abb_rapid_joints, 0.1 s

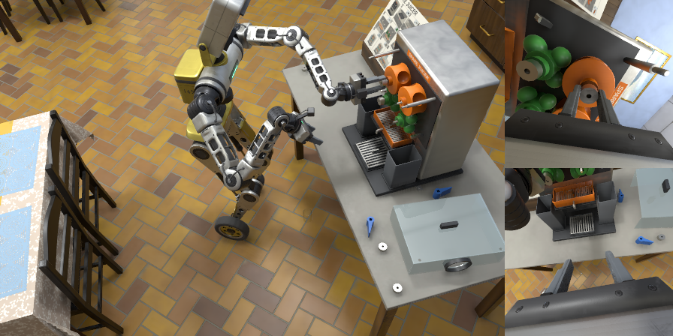R joints 46 42 -14 118 66 -100 9, 480 -214 336, 54 36 -76, 56 -83 0, 60. L joints 104 -9 -125 56 32 -84 -148, 689 46 386, 87 49 0, -9 16 98, 31. Torso joints 407. Base. Camera 668 -1230 1538, -25 55 -80, 96 26 -12
T_ROB_R: MoveAbsJ [46.5,41.6,-14.1,118.4,65.6,-100.4,8.8], vmax, fine, tool0;
T_ROB_R: g_MoveTo 60.1;
T_ROB_L: MoveAbsJ [104.0,-9.4,-125.2,56.1,32.2,-83.9,-148.1], vmax, fine, tool0;
T_ROB_L: g_MoveTo 30.6;
Set_torso [406.7];
Set_base [0.0,0.0,0.0];

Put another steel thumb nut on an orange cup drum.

T_ROB_L: MoveAbsJ [103.9,-9.1,-125.1,56.3,32.1,-83.9,-147.6], vmax, fine, tool0;
T_ROB_L: g_MoveTo 41.6;
